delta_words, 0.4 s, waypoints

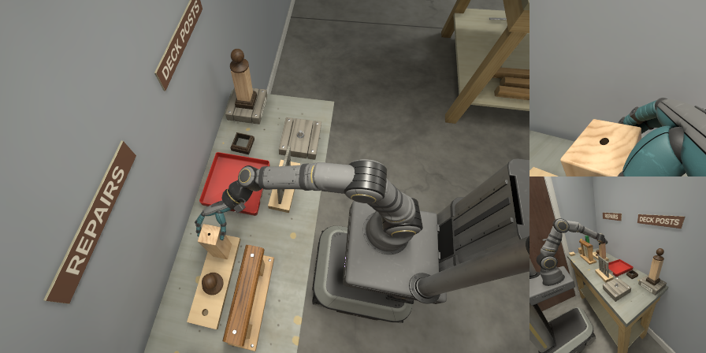R -231 894 261, -16 64 -75, -98 0 20, 55, tips 13 5 105, 18 73 106, 3 72 106. Base. Camera 1879, -7 89 45, 100 8 0

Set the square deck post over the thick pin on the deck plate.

R up 5 close 19t503537490i499477497m501487497 B500500500
